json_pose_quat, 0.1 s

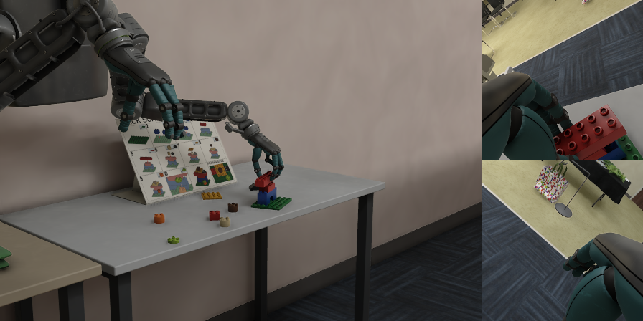R 563 -298 1137, 0 0 -100, 100 0 0, 96, tips 15 -12 123, 21 106 124, 4 106 125, -13 107 122. L 263 649 833, 0 0 -100, -99 -16 0, 26, tips 15 -25 124, 24 -66 126, 6 -66 125, -10 -42 56. Base. Camera 1265 -1163 1308, -51 84 -20, 86 52 0
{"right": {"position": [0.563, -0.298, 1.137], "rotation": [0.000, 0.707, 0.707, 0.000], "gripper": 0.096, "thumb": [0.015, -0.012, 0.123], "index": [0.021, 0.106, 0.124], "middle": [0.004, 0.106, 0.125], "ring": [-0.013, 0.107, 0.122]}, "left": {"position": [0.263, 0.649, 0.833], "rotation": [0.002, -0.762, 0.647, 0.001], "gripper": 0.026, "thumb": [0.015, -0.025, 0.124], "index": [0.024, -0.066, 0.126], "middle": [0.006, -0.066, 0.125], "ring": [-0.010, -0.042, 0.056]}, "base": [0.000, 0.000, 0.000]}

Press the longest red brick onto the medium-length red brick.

{"left": {"position": [0.264, 0.650, 0.832], "rotation": [0.001, -0.762, 0.647, -0.009], "gripper": 0.012, "thumb": [0.017, -0.047, 0.117], "index": [0.022, -0.054, 0.122], "middle": [0.006, -0.055, 0.121], "ring": [-0.010, -0.042, 0.057]}}
